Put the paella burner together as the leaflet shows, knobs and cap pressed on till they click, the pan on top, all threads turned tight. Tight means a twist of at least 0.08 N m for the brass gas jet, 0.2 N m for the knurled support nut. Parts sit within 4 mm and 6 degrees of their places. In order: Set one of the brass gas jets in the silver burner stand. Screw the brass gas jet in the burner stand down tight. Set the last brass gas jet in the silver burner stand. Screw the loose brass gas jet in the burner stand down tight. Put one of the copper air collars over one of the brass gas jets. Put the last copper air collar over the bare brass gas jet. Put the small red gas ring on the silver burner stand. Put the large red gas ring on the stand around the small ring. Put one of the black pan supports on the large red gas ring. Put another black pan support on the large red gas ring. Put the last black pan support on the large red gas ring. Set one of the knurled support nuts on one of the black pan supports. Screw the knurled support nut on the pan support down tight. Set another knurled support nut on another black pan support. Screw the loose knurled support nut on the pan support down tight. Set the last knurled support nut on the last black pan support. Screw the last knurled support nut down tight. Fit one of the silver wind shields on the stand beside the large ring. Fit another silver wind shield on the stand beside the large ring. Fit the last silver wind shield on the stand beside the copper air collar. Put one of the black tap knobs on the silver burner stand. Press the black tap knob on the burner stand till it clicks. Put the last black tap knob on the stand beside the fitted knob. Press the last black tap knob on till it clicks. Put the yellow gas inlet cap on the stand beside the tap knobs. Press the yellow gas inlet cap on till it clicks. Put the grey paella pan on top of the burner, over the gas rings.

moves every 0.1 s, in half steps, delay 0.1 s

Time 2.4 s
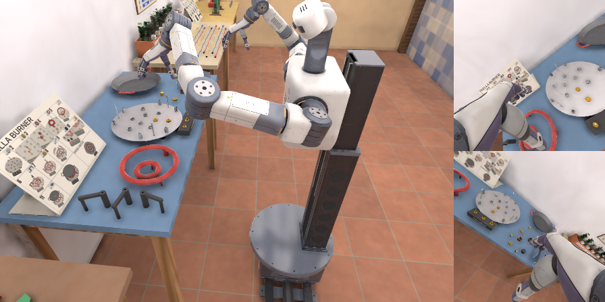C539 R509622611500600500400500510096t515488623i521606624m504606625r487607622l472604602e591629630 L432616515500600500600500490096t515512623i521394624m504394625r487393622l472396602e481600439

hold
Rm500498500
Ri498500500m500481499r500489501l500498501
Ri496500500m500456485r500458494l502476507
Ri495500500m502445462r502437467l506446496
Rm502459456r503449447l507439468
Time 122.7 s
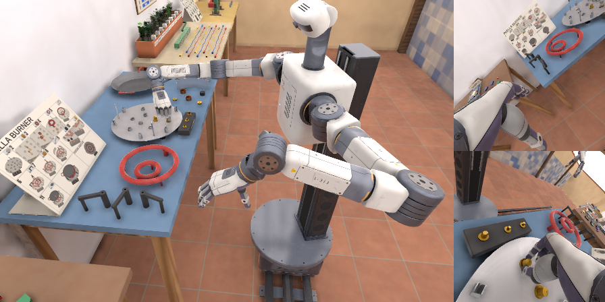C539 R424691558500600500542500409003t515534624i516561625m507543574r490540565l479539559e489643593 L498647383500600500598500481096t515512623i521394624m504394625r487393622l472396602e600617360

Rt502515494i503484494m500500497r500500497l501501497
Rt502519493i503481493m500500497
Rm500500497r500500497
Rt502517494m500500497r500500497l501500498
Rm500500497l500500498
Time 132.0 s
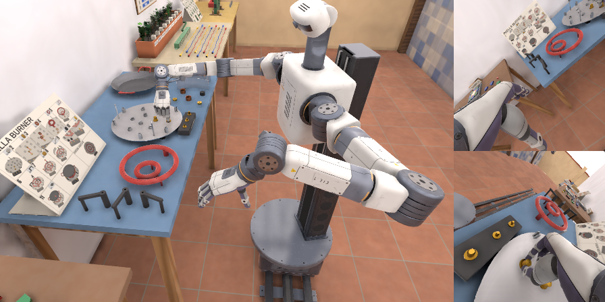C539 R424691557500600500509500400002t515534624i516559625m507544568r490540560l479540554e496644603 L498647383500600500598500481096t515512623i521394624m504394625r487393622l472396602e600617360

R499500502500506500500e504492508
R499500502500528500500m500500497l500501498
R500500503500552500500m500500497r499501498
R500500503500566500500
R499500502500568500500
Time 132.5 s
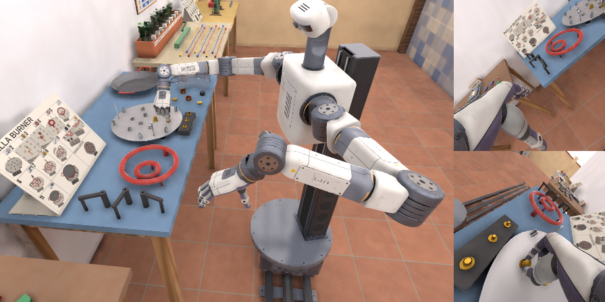C539 R424691557500600500486500401003t513534624i516559625m507544564r490541557l479541552e501644610 L498647383500600500598500481096t515512623i521394624m504394625r487393622l472396602e600617360

R499500502500568500500t505517494m500501499r500502499l500501499
R499500502500562500500
R502498501500538500500
hold
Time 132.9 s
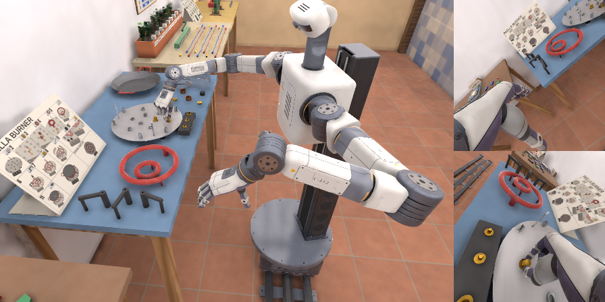C539 R424691558500600500444500417002t512535623i516558625m507545563r490543556l478542551e507643616 L498647383500600500598500481096t515512623i521394624m504394625r487393622l472396602e600617360

hold
R502498501500506500500
R502500501500534500500t507517494
R502500501500562500500
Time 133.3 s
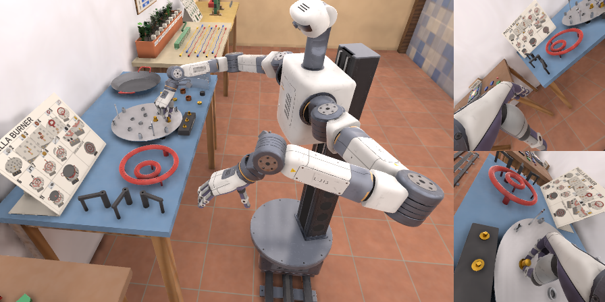C539 R424691558501600500436500423002t512535623i516558625m507545563r490543556l478542551e509642617 L498647383500600500598500481096t515512623i521394624m504394625r487393622l472396602e600617360

R503500500500578500500
R503500500500578500500e508490509
R503498500500552500500t509517495i503483494
hold
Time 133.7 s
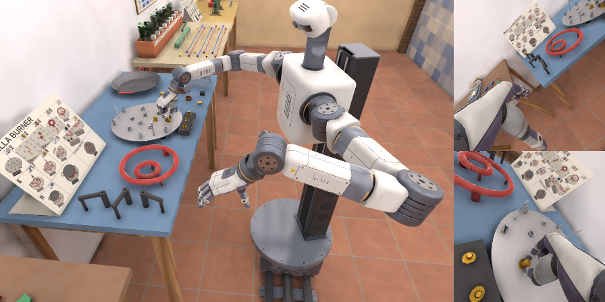C539 R423691558500600500409500459001t511536623i516558625m507545563r490543556l478542551e511641619 L498647383500600500598500481096t515512623i521394624m504394625r487393622l472396602e600617360

R504498495500504500500
hold
hold
R501498498t510515494i503483493
hold
